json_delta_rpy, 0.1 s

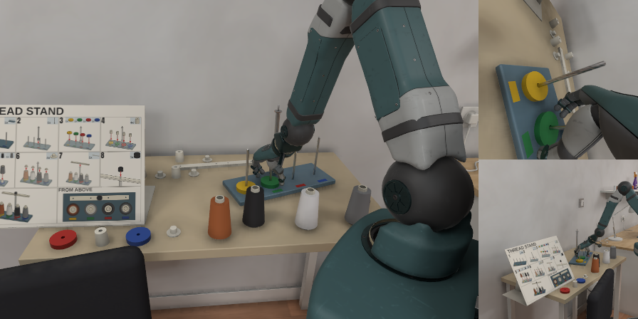R 475 -260 824, -3 -37 -93, 100 -9 0, 65, tips 15 8 124, 25 89 126, 6 86 125. Base. Camera 22 497 1309, 54 -72 -44, -79 -61 3

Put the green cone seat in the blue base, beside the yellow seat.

{"arm": {"position": {"x": 1.5, "y": 4.0, "z": 21.3}, "rotation": {"roll": 0.0, "pitch": 0.1, "yaw": 0.5}, "grip": 0.66}}
